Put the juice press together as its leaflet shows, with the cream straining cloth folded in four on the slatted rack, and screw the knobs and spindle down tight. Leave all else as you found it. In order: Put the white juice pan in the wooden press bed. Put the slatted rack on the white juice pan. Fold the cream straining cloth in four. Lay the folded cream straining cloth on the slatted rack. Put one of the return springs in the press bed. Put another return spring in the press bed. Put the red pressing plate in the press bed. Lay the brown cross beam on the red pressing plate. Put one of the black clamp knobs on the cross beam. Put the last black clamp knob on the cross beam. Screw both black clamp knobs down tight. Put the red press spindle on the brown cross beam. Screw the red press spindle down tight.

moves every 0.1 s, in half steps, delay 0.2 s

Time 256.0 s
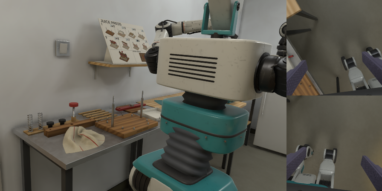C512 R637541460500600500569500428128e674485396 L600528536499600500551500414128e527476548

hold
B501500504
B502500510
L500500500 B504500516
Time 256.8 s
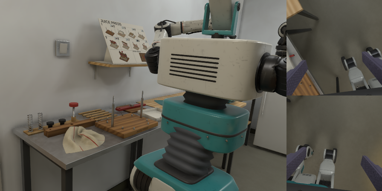C512 R637541466500600500572500431128e677485403 L596528540500600500555500417128e524476549

B510501543
L498500500 B511501548
L498500502 B512501552
B514500556
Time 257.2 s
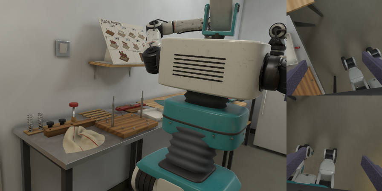C512 R634541480500600500581500441128e682485424 L584528548500600500566500424128e511476548

B515500560
R500500502 B515501564
B516502567
B517501571
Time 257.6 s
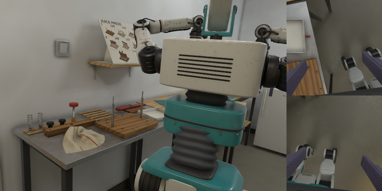C512 R629541497500600500589500455128e684485445 L568528556500600500577500436128e498476545

B518501574
L500500500 B518501576
B518501578
B519502580
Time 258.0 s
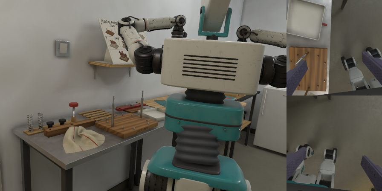C512 R616541519500600500597500476128e682485480 L544528563500600500589500455128e479476536

B520502581
B520501582
B520501583
B520502584
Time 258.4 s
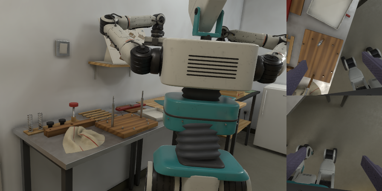C512 R596541539500600500600500501128e670485517 L515528564500600500598500478128e459477522

B519502583
R498500500 B519502582
L500500498 B519501581
B519501580
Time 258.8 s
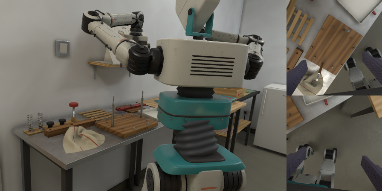C512 R568541555500600500596500530128e642485560 L483528556500600500600500507128e441477496

B519501578
B519501576
B518501574
B517501571
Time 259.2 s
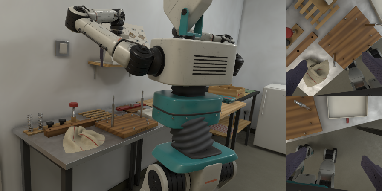C512 R545541562500600500587500549128e620485579 L462528544500600500596500529128e434477480

B516501567
B515501564
B514501560
B513501556
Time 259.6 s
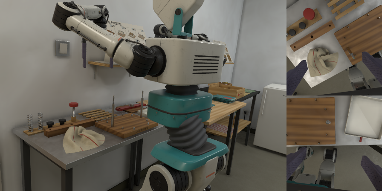C512 R518541563500600500572500569128e583485600 L442528526500600500586500551128e430477454

R502500500 B512501551
B511501547
B510500542
L500500502 B509500537
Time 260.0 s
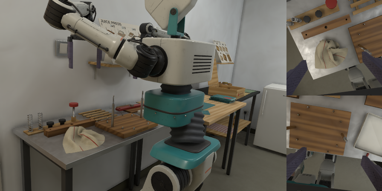C512 R500541560500600500560500580128e558485607 L431528511500600500577500564128e431477438

B508500532
B507500526
B505500521
B503500515
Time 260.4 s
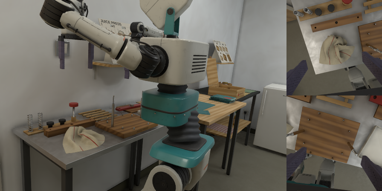C512 R490541557500600500553500585128e545485609 L426528502500600500570500571128e433477430

R502500500 L502498502 B502500510
hold
hold
hold
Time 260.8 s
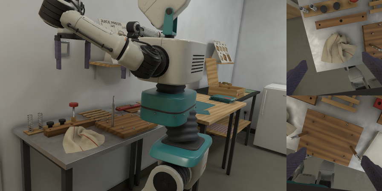C512 R486541556500600500549500587128e537485610 L425528498500600500567500574128e434476426

hold
hold
R503518521500506500460
R506540543500512500460
R516560559500518500460
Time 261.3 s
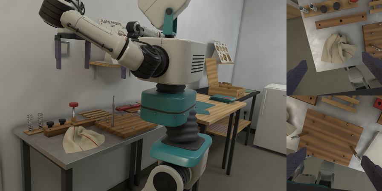C512 R486541556500600500549500587128e537485610 L425528498500600500567500574128e434476426

R522572568500522500500
R528578571500524500460
R532580569502524500460
R535580568502524500460e571536510
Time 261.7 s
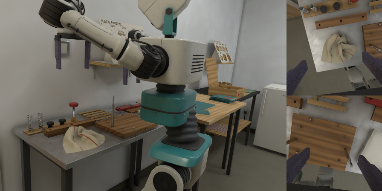C512 R490556570500600499562500579090e551497617 L425528498500600500567500574128e434476426

R537580566500522500460
R539580566500518500460
R541580565502512500462
R542578561
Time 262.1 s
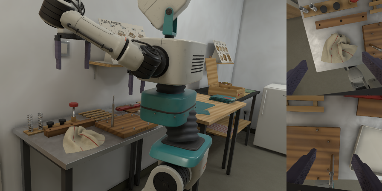C512 R498574585500600499575500567061e567505618 L425528498500600500567500574128e434477426

R541574554
R532558543
R522538529
R510520514
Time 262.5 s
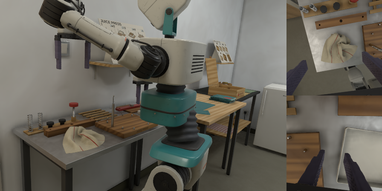C512 R507591598500600499577500564034e579511617 L425528498500600500567500574128e434477426

R503506505
hold
hold
R498522498
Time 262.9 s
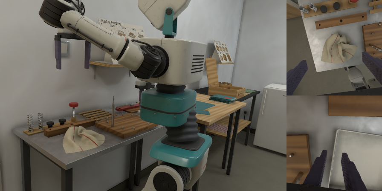C512 R509595601500600500577500564034e581512616 L425528498500600500567500574128e434477426

R498546498
R498556500
R498554500
R500542500e488506502
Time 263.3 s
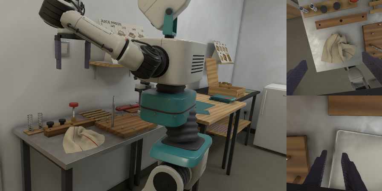C512 R508601601500600500577500564034e579513617 L425528498500600500567500574128e434477426

R500530500e490498503
R500516500e494498501
Re500502500
hold
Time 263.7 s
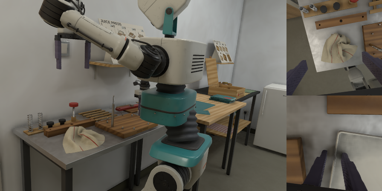C512 R509610601500600500577500564034e576514617 L425528498500600500567500574128e434476426

R500498500500500500466
R500498500
hold
hold
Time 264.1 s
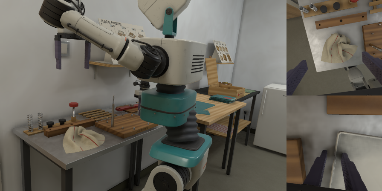C512 R508610601500600500577500564034e576514617 L425528498500600500567500574128e434477426

hold
hold
R500498500
R500482500
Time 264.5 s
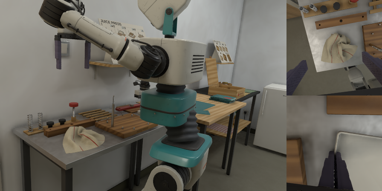C512 R508610601500600500577500564003e576514617 L425528498500600500567500574128e434477426

R500466500
R500472500
R500486500
R500496500
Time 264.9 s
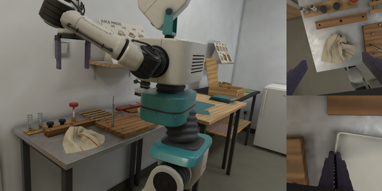C512 R508606601499600500577501564003e578513617 L425528498500600500567500574128e434477426

hold
R500494500
R498466498501498496500
R494434497501496496500
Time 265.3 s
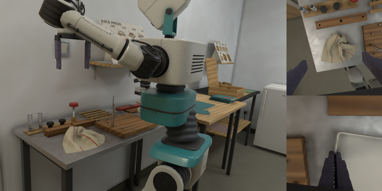C512 R508605601499600500577501564003e578513617 L425528498500600500567500574128e434477426

R487406492500494498500
R482388485500492498500
R477382478500492498500
R470384471500490498500e465466507
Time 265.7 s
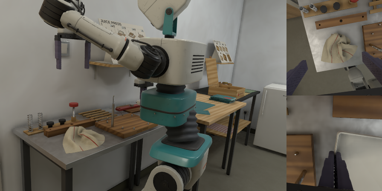C512 R506589600500600500575500566003e579511617 L425528498500600499567500574128e434477426

R463390462500490498500e450458507
R457396451500492498500e437454505
R450406440500492500500e425452499
R446416429500492500500
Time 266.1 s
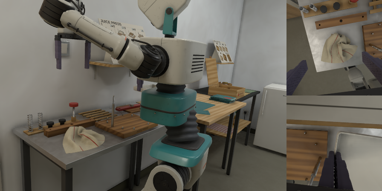C512 R499564592500600500570500571003e571503618 L425528498500600499567500574128e434476426

R439434418502490498500
R435454408500490498500
R435476402500494500500e401462470
R436494400500496500500e401466459
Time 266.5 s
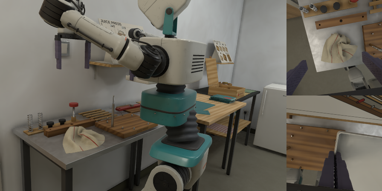C512 R485546572501600500565499576003e545491614 L425528498500600499567500574128e434476426

R438514398e398482453
R440530398e404494450
R443546403e411504447
R452558414e420516450
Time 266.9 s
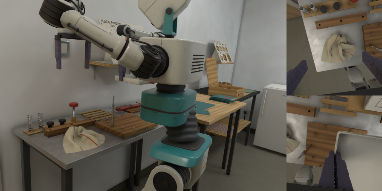C512 R471548549501600500563499577003e523486603 L424528498500600499567500574128e434476426

R471574447e449530472
R490590482e477540495
R500598500e489548506
R502596502e489546505
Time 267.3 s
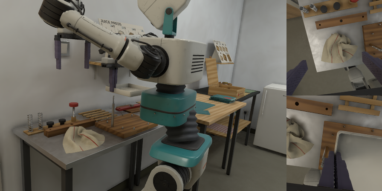C512 R465564537500600500563500577003e511492596 L424528498500600500567500574128e434476426

R500594500e488546500
R500592500e488546498
R502576500e490536497
R502554500
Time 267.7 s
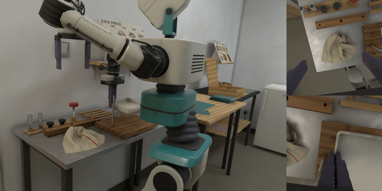C512 R465584537500600500563500577003e509500596 L425528498500600500567500574128e434476426

R500526500
hold
R502498500
hold
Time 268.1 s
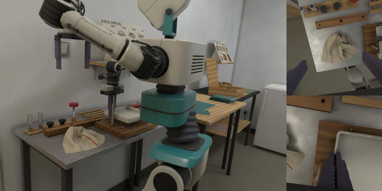C512 R465594537500600500563500577003e507507596 L424528498500600500567500574128e434477426

hold
hold
R502520500
R502542498
R502540498
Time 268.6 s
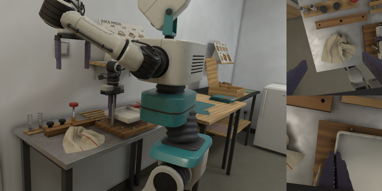C512 R465596537500600500563500577003e507508595 L425528498500600500567500574128e434477426

R502528500500500500513
R502514500
R502504500
hold
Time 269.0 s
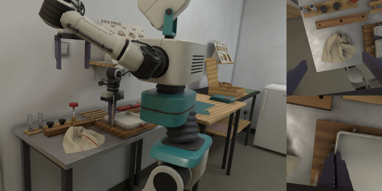C512 R465602537500600500563501577003e507511595 L425528498500600500567500574128e434477426

hold
hold
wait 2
R500468500 L484510510502490498460
R501436506500500500534 L469522522506476499460
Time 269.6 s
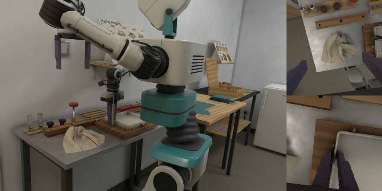C512 R465603537500600500563500577016e506512595 L425528498500600500567500574128e434477426

R515426538 L462542537508462497460
R532430571 L464562551513452496460
R548438588 L475580563513446494460e485528522
R557446593 L490590569515440492460e486528524
